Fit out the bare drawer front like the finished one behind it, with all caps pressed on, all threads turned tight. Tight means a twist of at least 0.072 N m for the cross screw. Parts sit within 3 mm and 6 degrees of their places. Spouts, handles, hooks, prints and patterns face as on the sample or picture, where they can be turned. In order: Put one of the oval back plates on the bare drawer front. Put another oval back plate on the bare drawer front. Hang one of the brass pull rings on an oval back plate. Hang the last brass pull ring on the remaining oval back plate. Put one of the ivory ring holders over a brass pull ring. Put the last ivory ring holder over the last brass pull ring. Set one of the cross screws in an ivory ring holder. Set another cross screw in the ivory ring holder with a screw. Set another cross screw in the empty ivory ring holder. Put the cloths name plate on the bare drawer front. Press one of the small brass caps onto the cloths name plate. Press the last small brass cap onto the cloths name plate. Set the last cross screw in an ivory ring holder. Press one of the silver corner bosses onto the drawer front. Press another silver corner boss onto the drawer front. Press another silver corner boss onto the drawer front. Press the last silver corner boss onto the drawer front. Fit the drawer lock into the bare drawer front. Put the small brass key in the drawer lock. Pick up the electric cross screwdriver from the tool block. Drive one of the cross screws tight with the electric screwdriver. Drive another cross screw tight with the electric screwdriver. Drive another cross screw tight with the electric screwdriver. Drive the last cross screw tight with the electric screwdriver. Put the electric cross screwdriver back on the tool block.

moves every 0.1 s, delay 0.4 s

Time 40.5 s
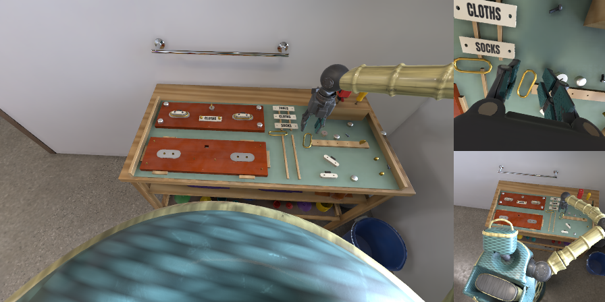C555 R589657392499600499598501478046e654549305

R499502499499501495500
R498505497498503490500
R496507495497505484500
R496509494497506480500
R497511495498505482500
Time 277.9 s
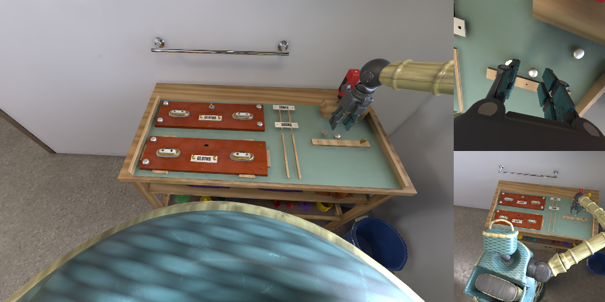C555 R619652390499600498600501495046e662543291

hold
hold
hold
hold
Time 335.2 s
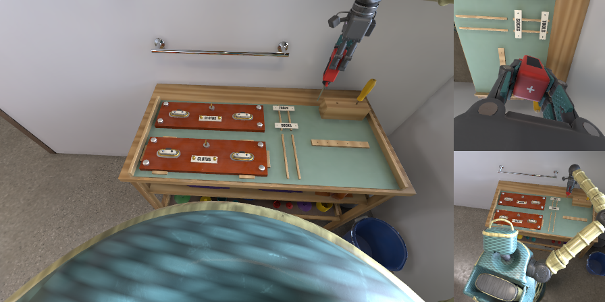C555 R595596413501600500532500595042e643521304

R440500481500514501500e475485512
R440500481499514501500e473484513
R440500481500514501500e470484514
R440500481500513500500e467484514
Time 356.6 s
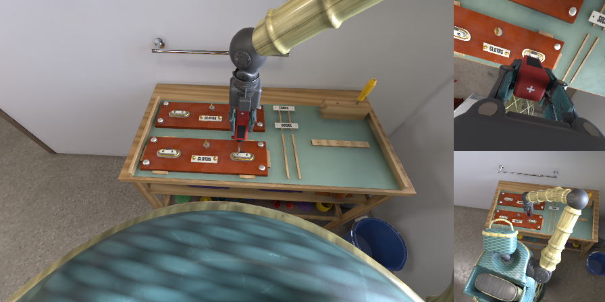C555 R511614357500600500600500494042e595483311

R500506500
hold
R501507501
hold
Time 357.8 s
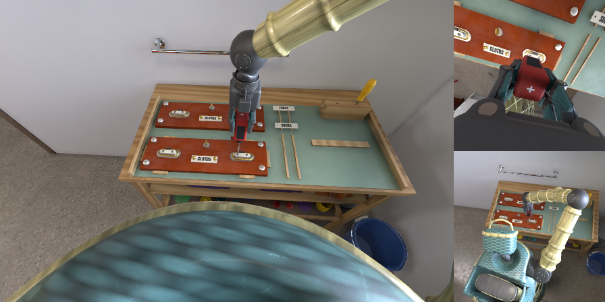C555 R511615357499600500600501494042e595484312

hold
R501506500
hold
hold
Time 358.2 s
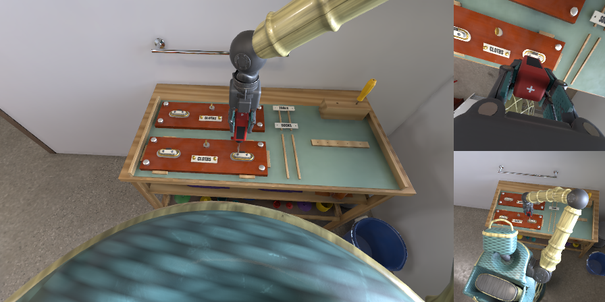C555 R511615357499600500600501494042e595484312

hold
hold
hold
hold
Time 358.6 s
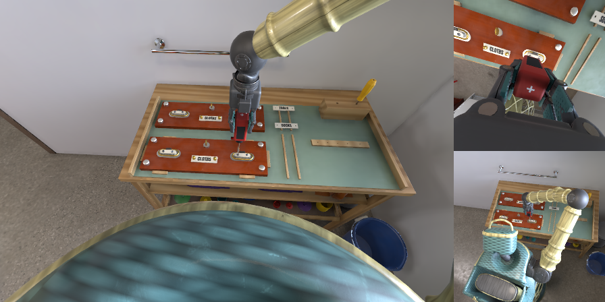C555 R511616357499600500600501494042e595484312

hold
R500505500
hold
hold
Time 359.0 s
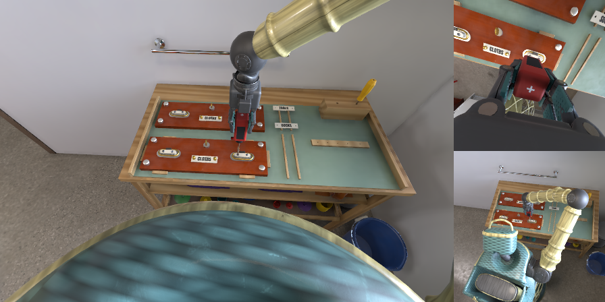C555 R511616357499600500600501494042e595484312

hold
hold
hold
hold
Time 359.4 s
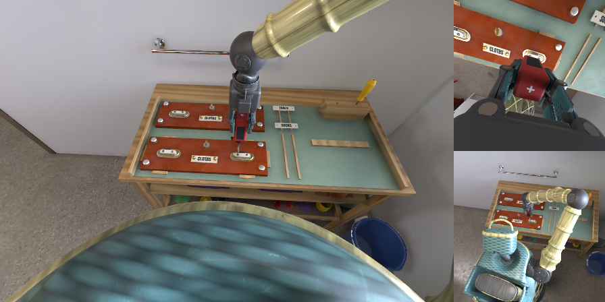C555 R511616357499600500600501494042e595484312

hold
R501505500
hold
hold
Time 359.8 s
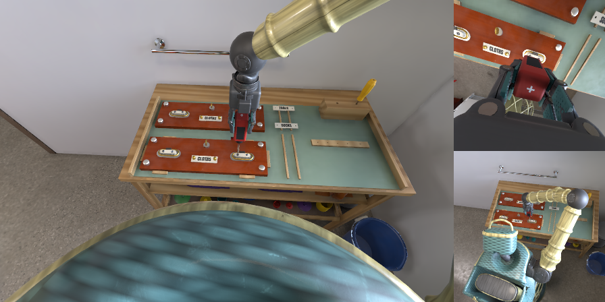C555 R511616357499600500600501495042e595484312

R501502500500500500500
R501500500500497499500
R500499500
hold
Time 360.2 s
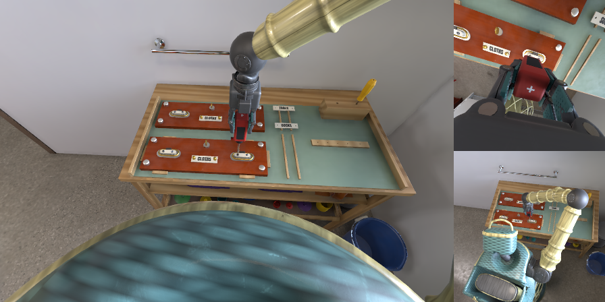C555 R511616357499600500600501495042e595484312

R500497499
R500495500
hold
R500498500500500500500
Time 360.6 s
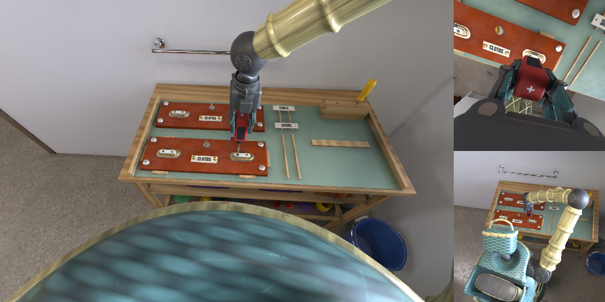C555 R511616357499600500600501498042e596485312

hold
hold
R499493499
R500487499
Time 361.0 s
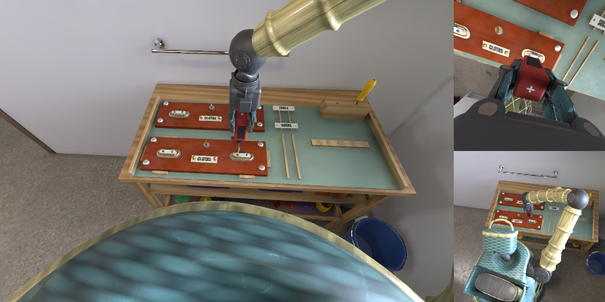C555 R511615357500600500600500498042e595484311

R504484499
R510486499500501500500e513498491
R516492499500503500500e517500491
R520499499500503500500
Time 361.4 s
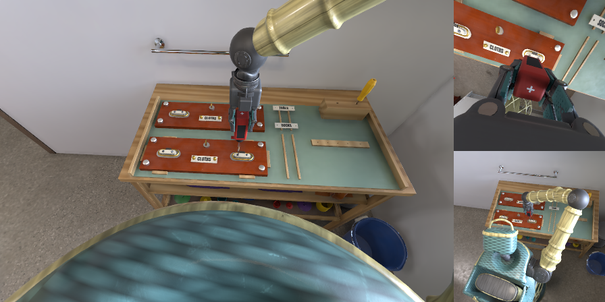C555 R511613357499600500600501498042e596484311

R516503499500502500500
R508505499
R502505500
R500503500
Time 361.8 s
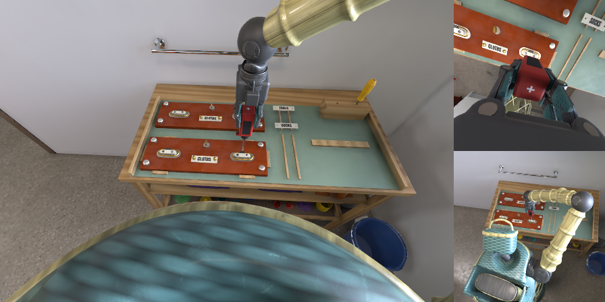C555 R516609356499600500600501495042e601482307

hold
hold
R500499500
hold
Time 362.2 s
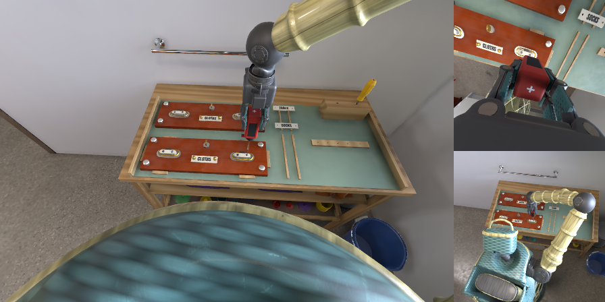C555 R520611356499600500600501494042e604483306

hold
hold
hold
hold
R500502500500501500500
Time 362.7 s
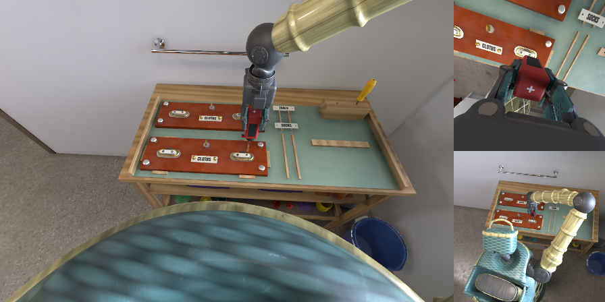C555 R520611356499600500600501494042e603483306

R500504500
R500505500
R500504500
R500503500
R499502500
R499502500
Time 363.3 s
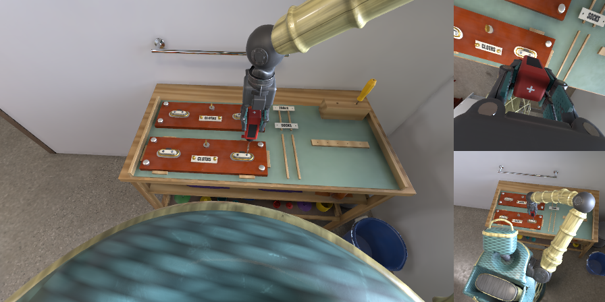C555 R520613356499600500600501493042e603483306

R500503500
R500505500
R500506500
hold
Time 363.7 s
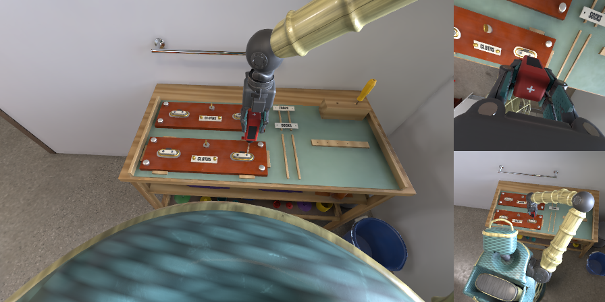C555 R520614356499600500600501493042e602484307

R500507500
hold
hold
hold
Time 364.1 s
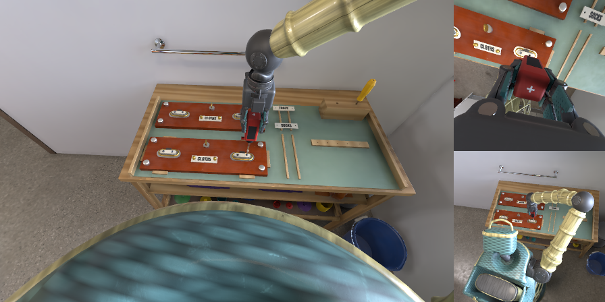C555 R520615357499600500600501493042e602484308

R501506500
hold
hold
hold
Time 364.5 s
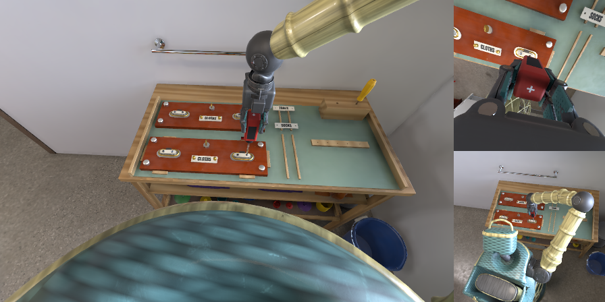C555 R520615357499600501600501493042e602483308

hold
hold
hold
hold
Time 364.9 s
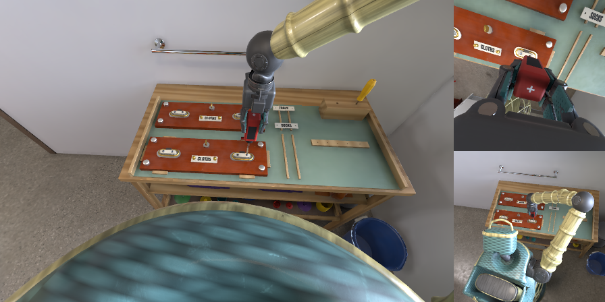C555 R520615357499600501600501493042e602484308

R500506500
hold
hold
hold
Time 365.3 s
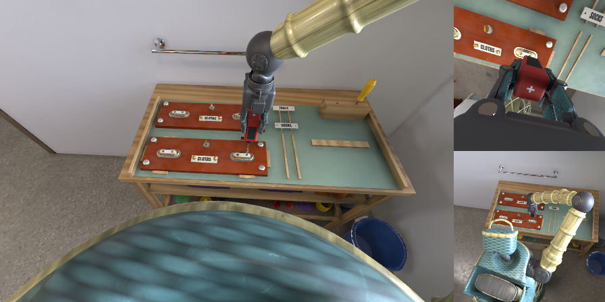C555 R520615357499600501600501493042e602484308

hold
hold
hold
hold
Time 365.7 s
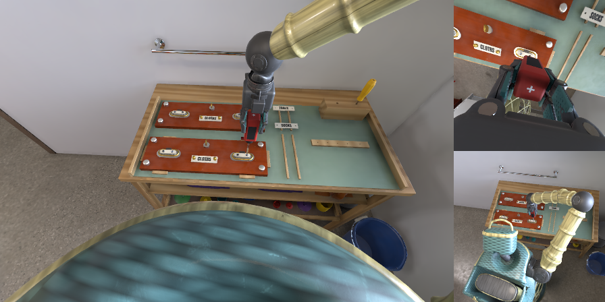C555 R520615357499600501600501493042e602484308

hold
hold
hold
hold
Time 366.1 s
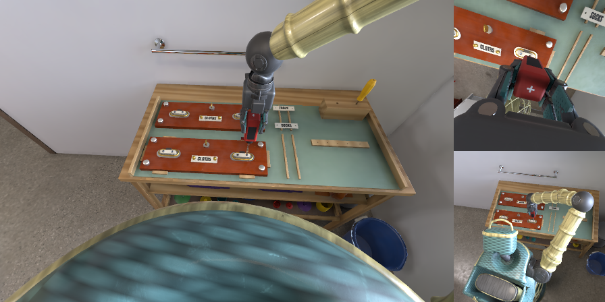C555 R520616357499600500600501493042e602484308

hold
hold
hold
hold
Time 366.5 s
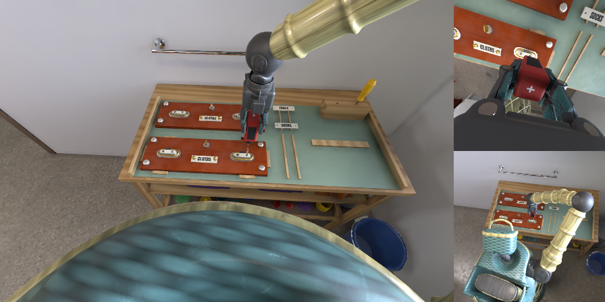C555 R520616357499600500600501493042e602484308

hold
hold
R501504500
hold
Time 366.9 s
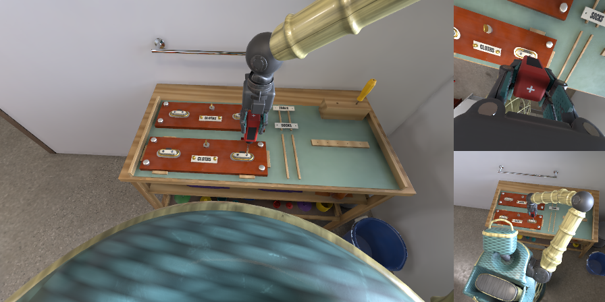C555 R520616357499600500600501493042e602484308

R500504500
R500504500e501504503
Re501504503
hold
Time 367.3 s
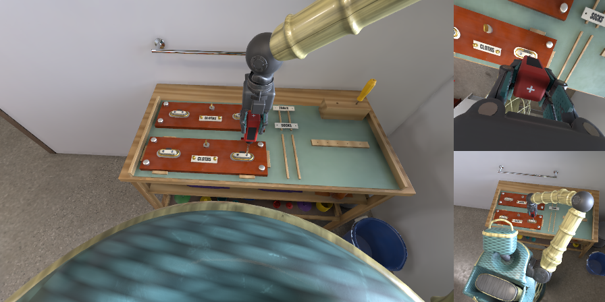C555 R520616357499600501600501494042e602484308

hold
R501502500499499500500
R501500500499497500500
hold
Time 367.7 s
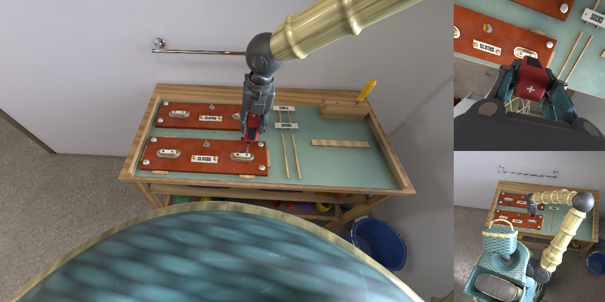C555 R520616357499600501600501495042e603485308

R500499499500499499500
R499497499
R499496499
R500496500
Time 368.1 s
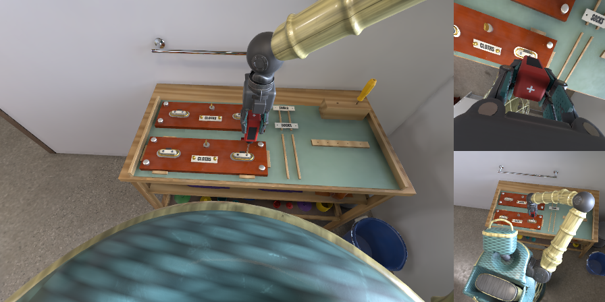C555 R520616357498600500600502497042e604485308

hold
hold
hold
R500491500
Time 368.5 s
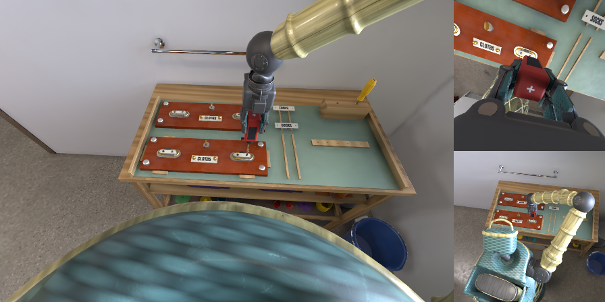C555 R520615356499600500600501498042e603485308

R501482500
R504472502500498500500e513495487
R510469506500496500500e520499486
R523477515500491500500
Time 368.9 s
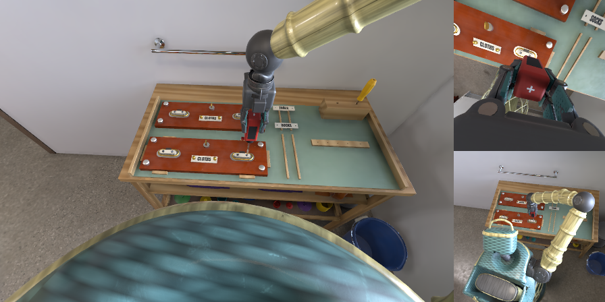C555 R520615356499600500600501498042e603485308

R536488522500485500500
R546495529500481500500
R551497532500479500500e540527494
R553496533501479500500e539529494
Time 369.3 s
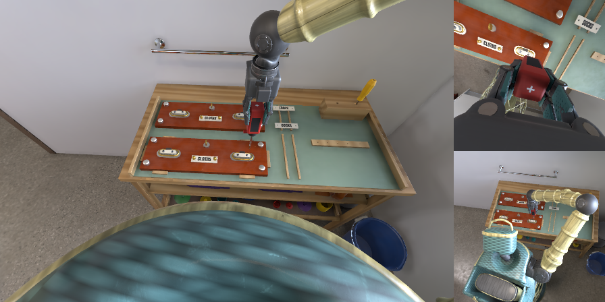C555 R523605358499600500600501501042e608483303

R554496533501478499500e534527494
R553496533501478499500
R552496534501478499500
R552496534500478500500e522523496
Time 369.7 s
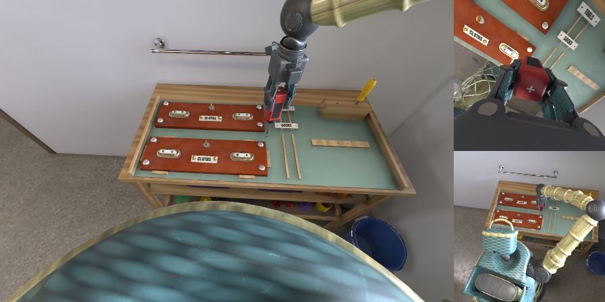C555 R541601369499600499596501527042e624492299

R553496533500478500500e520524498
R554496533501478499500e516522499
R553495534501478499500e512520502
R551495534501478499500e509519504
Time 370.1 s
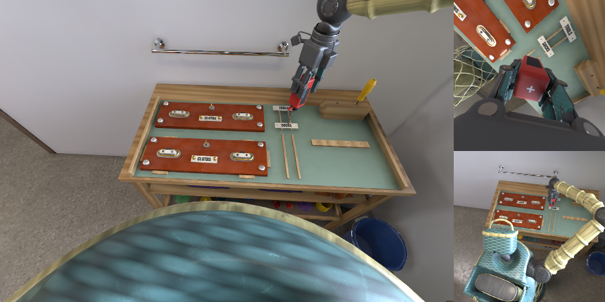C555 R565600384499600499582501557042e637503296

R552496534501478499500e507518506
R552496534501478500500e504518508
R552495534501478500500e501517510
R549495532501479499500e499517512
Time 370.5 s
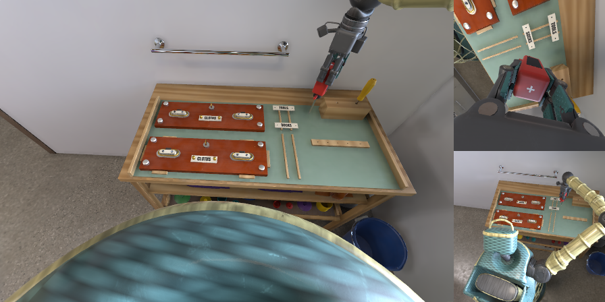C555 R588598398499600499559502581042e645513296

R543496529501481499500
R531504521501486499500
R519511514501491499500
R508513507
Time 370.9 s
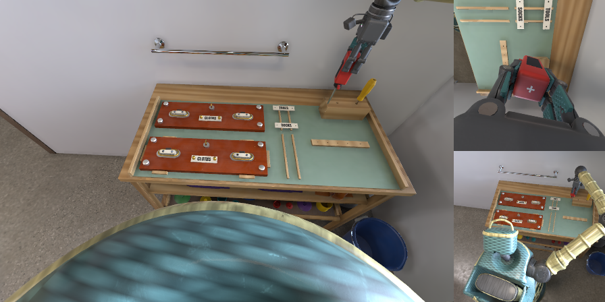C555 R612597412499600498529502596042e647521300

R501511503
R498507500
R498503500
R499501500
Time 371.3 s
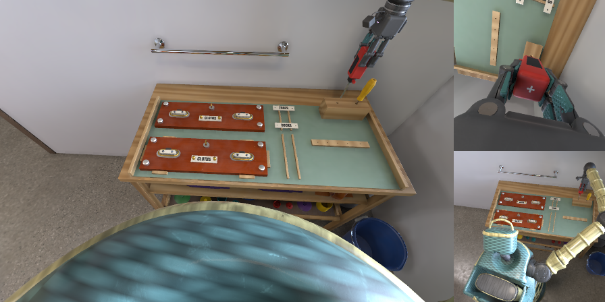C555 R627599422500600499508502600042e646527305

hold
hold
hold
hold
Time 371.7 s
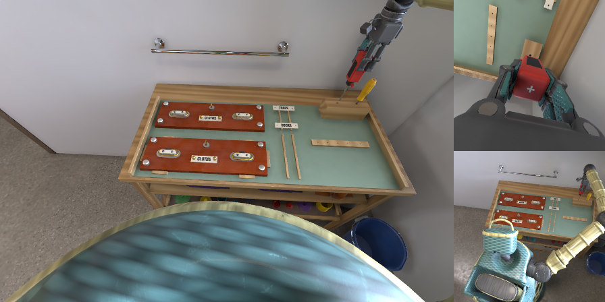C555 R628603423500600499507501600042e646529305

hold
R498497499
hold
hold
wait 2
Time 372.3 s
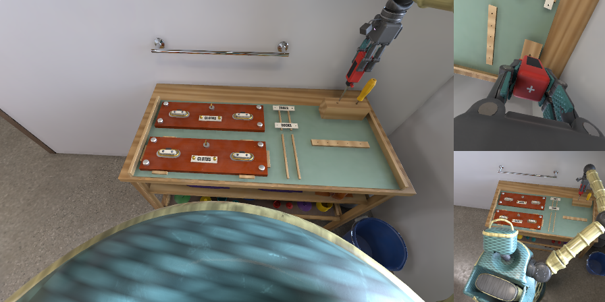C555 R628603423500600499507501600042e646529305

R499501501
R499503501500499500500
R499504501
R499504500
R499504499
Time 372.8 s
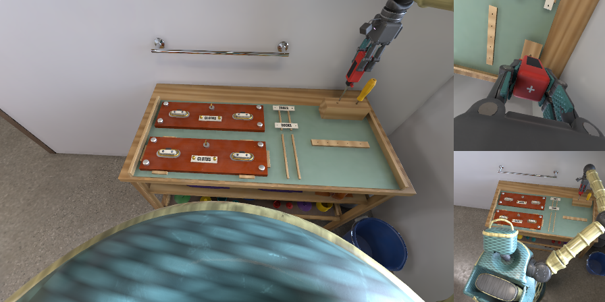C555 R627603422500600499507501600042e646529305

R499503499
R499503500
R499503500
R499502500
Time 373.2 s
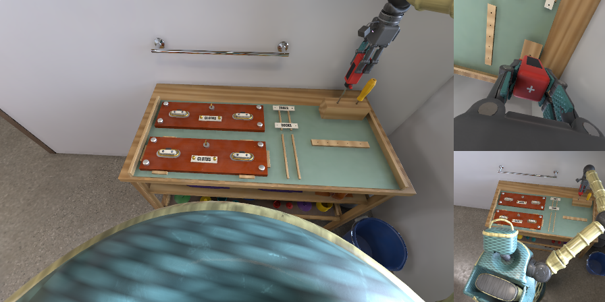C555 R627606423500600499506501600042e646530306

hold
hold
hold
R499504499e503506500
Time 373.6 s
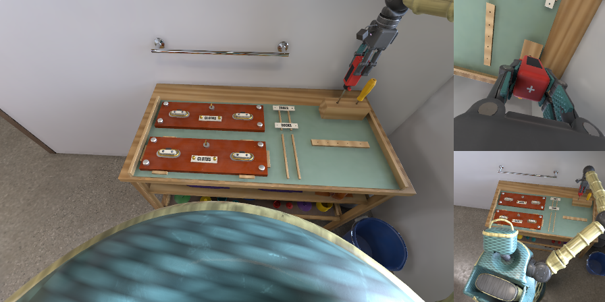C555 R627608423500600499506501600042e646531306

R499512499
R500520500
R500523500
R499521500
R499516499
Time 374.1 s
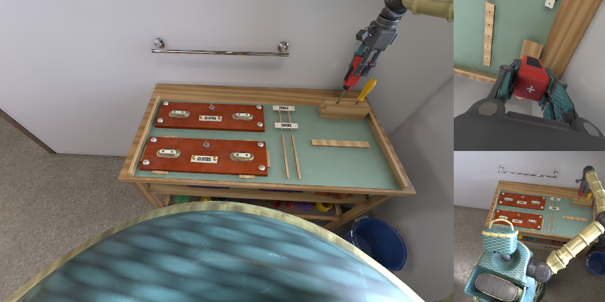C555 R627609423500600499506501600042e647532306

R499510499
R499506499500500500520
hold
hold
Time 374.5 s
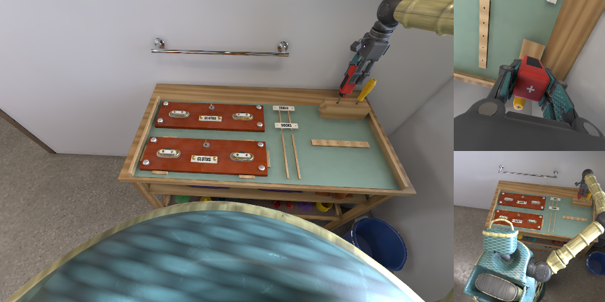C555 R627619423500600499506501600042e647536308

hold
hold
hold
hold
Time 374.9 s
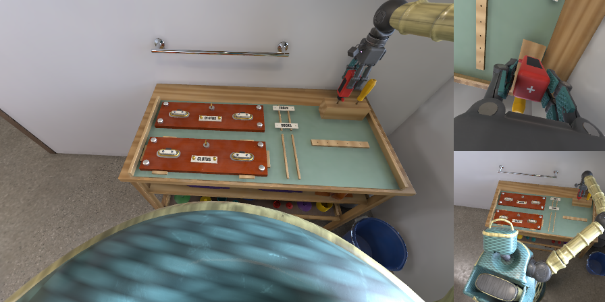C555 R627622423500600499506501600062e647537308

R499493500
R499485500e501497497
R499472500e501492495
R500464499500500500528
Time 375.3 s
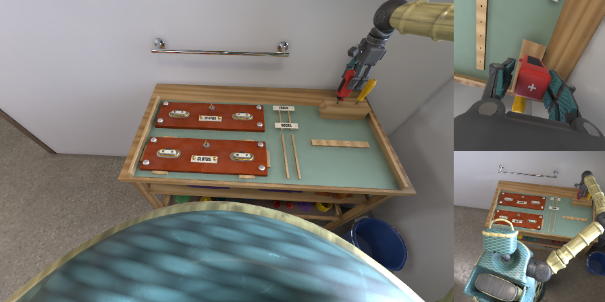C555 R627622423500600499506501600062e647537308

R499462495
R498468489
R498478481
R499487477e513493480
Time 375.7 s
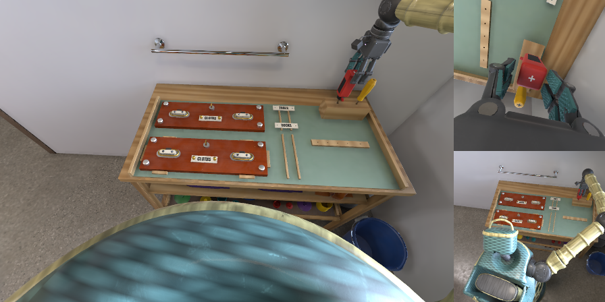C555 R627614423500600499506501600062e647535307

R499493481
R499496488
R498498494
R499499496
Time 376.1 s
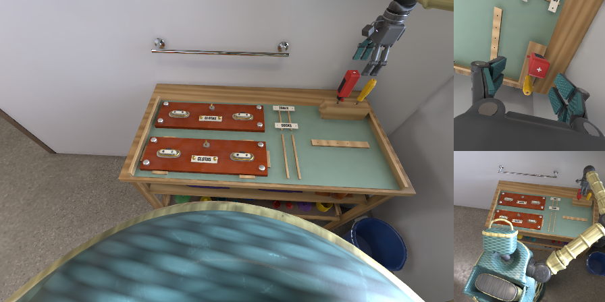C555 R627602417500600499506501600090e649527302

hold
hold
hold
hold
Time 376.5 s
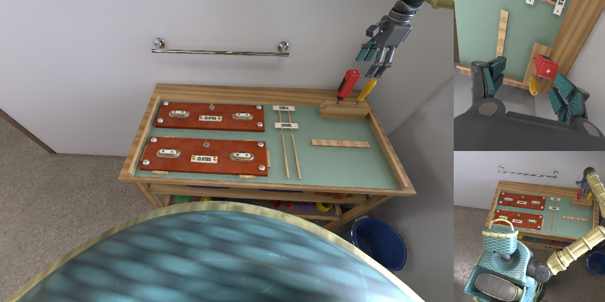C555 R627600412500600499506501600090e652526296

hold
hold
hold
hold
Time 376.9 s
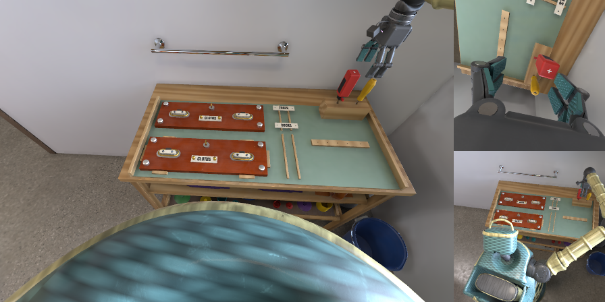C555 R627600412500600499506501600090e652526296

hold
hold
hold
hold
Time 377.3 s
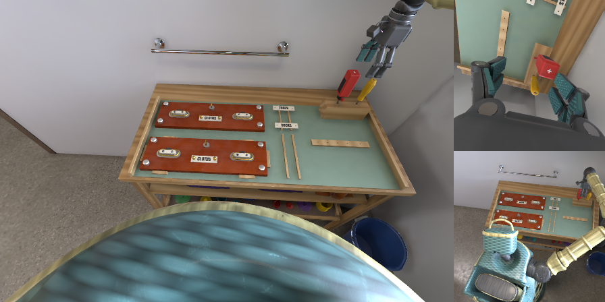C555 R627600412500600499506501600090e652526296

hold
hold
hold
hold
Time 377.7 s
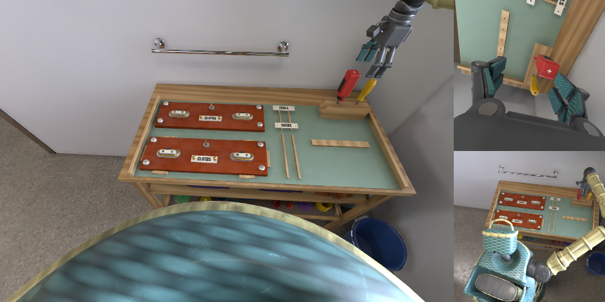C555 R627600412500600499506501600090e652526296

done
